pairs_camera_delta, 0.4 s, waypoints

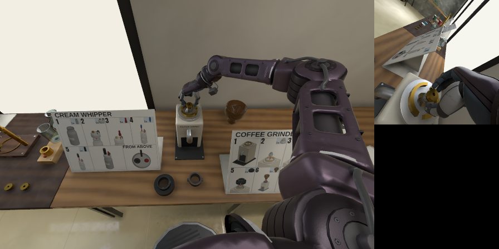R 11 -88 650, 1 63 78, -98 -15 13, 32, tips 13 17 105, 20 62 106, 5 62 106, -9 34 55, -18 33 50. Base. Head -22 51. Camera 715, 0 -63 -78

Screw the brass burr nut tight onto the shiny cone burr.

position x=-2 y=+1 z=+1 rotation rx=-0.4 ry=-27.3 rz=-33.9 grip=+1 thumb thumb_x=+0 thumb_y=+0 thumb_z=+0 index index_x=+0 index_y=+1 index_z=+0 middle middle_x=+0 middle_y=+0 middle_z=+0 ring ring_x=+0 ring_y=-1 ring_z=+0 little little_x=+0 little_y=+0 little_z=+0 | base forward=+0 left=+0 turn_left=+0.0
